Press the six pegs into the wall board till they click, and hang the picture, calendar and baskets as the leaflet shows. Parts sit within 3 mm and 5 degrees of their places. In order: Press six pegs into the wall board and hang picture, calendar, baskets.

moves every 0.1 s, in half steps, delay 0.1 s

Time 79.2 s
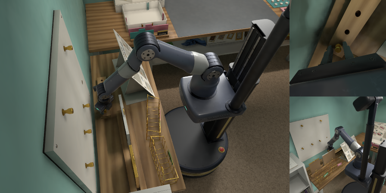C555 R439776417486598510555500583027e501652418

hold
hold
hold
hold
R502490500
R502472500
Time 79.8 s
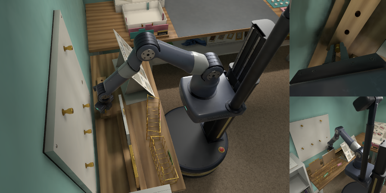C555 R439775417486598510555500583016e501652418

R504446500500502502500
R506420502498502504500
R512404502494502510500
R518400505491506520500
R524398505489508528500
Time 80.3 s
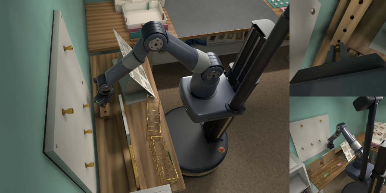C555 R441754417477597506557508581016e512635421

R526400503487508529500
R528404503487510529500
R530410505487510531500
R534414505485510531500
R538420504485508531500
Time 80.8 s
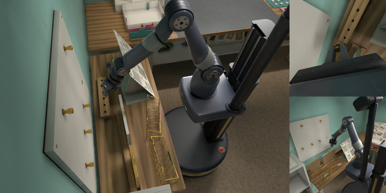C555 R449729418450587498558535573016e536616425

R540428504485508531500
R544434506485510531500
R546440508485510529500
R544448506485510529500
R536454503485510531500
